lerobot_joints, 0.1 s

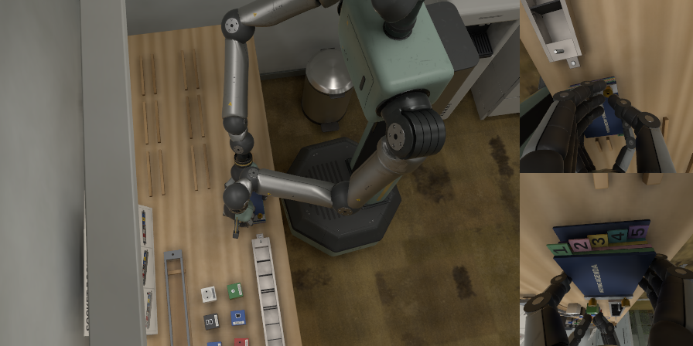R joints 65 11 -114 79 -30 -11 -24, 464 93 30, 8 44 -89, -99 12 -3, 99, tips 0 -59 145, 23 55 147, 0 57 147, -23 57 146. L joints 17 7 -30 85 67 -106 118, 509 181 83, 0 0 -100, 92 -40 0, 4, tips 0 12 145, 23 -9 147, 0 -10 146, -23 -10 147. Torso joints 905. Base. Camera 551 625 1758, -8 -32 -94, -97 26 -1
{"right_j1.pos": 64.7, "right_j2.pos": 11.3, "right_j3.pos": -113.8, "right_j4.pos": 78.6, "right_j5.pos": -30.4, "right_j6.pos": -11.2, "right_j7.pos": -23.7, "right_grip.pos": 78, "right_thumb_x.pos": 0.0, "right_thumb_y.pos": -59.0, "right_thumb_z.pos": 145.2, "right_index_x.pos": 23.0, "right_index_y.pos": 55.0, "right_index_z.pos": 146.5, "right_middle_x.pos": 0.0, "right_middle_y.pos": 57.2, "right_middle_z.pos": 146.7, "right_ring_x.pos": -23.0, "right_ring_y.pos": 57.0, "right_ring_z.pos": 146.5, "left_j1.pos": 17.0, "left_j2.pos": 7.2, "left_j3.pos": -29.9, "left_j4.pos": 84.7, "left_j5.pos": 67.1, "left_j6.pos": -105.8, "left_j7.pos": 117.5, "left_grip.pos": 3, "left_thumb_x.pos": 0.0, "left_thumb_y.pos": 11.5, "left_thumb_z.pos": 145.3, "left_index_x.pos": 23.0, "left_index_y.pos": -9.2, "left_index_z.pos": 146.6, "left_middle_x.pos": 0.0, "left_middle_y.pos": -9.7, "left_middle_z.pos": 146.2, "left_ring_x.pos": -23.0, "left_ring_y.pos": -9.7, "left_ring_z.pos": 146.8, "t1.pos": 905.0, "forward.pos": 0.0, "left.pos": 0.0, "turn_left.pos": 0.0}

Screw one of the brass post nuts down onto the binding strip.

{"right_j1.pos": 64.4, "right_j2.pos": 11.0, "right_j3.pos": -113.9, "right_j4.pos": 77.8, "right_j5.pos": -30.5, "right_j6.pos": -10.8, "right_j7.pos": -23.8, "right_grip.pos": 66, "right_thumb_x.pos": 0.0, "right_thumb_y.pos": -27.0, "right_thumb_z.pos": 144.2, "right_index_x.pos": 23.0, "right_index_y.pos": 40.0, "right_index_z.pos": 147.5, "right_middle_x.pos": 0.0, "right_middle_y.pos": 37.3, "right_middle_z.pos": 147.7, "right_ring_x.pos": -23.0, "right_ring_y.pos": 36.9, "right_ring_z.pos": 147.4, "left_j1.pos": 17.5, "left_j2.pos": 7.4, "left_j3.pos": -30.8, "left_j4.pos": 84.2, "left_j5.pos": 69.1, "left_j6.pos": -106.3, "left_j7.pos": 137.3, "left_grip.pos": 3, "left_thumb_x.pos": 0.0, "left_thumb_y.pos": 11.5, "left_thumb_z.pos": 145.0, "left_index_x.pos": 23.0, "left_index_y.pos": -9.5, "left_index_z.pos": 146.8, "left_middle_x.pos": 0.0, "left_middle_y.pos": -9.7, "left_middle_z.pos": 146.7, "left_ring_x.pos": -23.0, "left_ring_y.pos": -10.0, "left_ring_z.pos": 147.0, "t1.pos": 904.3, "forward.pos": 0.0, "left.pos": 0.0, "turn_left.pos": 0.0}
